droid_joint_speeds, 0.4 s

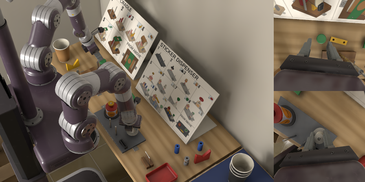R joints -14 3 96 73 129 13 19, 341 -79 62, 23 24 -94, 72 -70 0, 29. L joints 39 50 28 91 105 14 31, 427 413 70, 34 -3 -94, -11 -99 -1, 52. Torso joints 814. Base. Camera -166 -949 1504, 34 55 -76, 85 -53 -1

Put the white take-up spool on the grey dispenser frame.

[-0.01, 0.24, -0.01, -0.14, 0.26, 0.06, -0.26, 1.00, 0.00, 0.00, 0.00, 0.00, 0.00, 0.00, 0.00, 0.45, 0.000, 0.000, 0.000, 0.000]
